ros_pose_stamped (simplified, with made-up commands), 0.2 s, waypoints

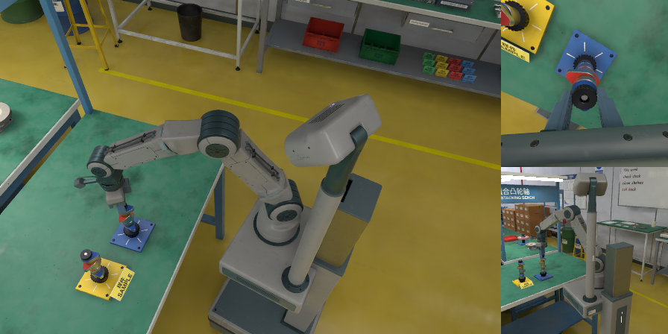R 511 245 196, -1 0 -100, 71 -71 -1, 31. Base. Camera -96 639 1221, 25 -57 -79, -88 -46 6
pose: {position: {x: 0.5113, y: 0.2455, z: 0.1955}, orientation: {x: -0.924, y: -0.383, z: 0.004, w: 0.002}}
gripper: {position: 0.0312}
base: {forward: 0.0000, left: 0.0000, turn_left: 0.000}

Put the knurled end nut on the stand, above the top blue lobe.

pose: {position: {x: 0.5113, y: 0.2455, z: 0.1936}, orientation: {x: -0.929, y: -0.370, z: 0.004, w: 0.002}}
gripper: {position: 0.0003}
base: {forward: 0.0001, left: 0.0000, turn_left: 0.000}
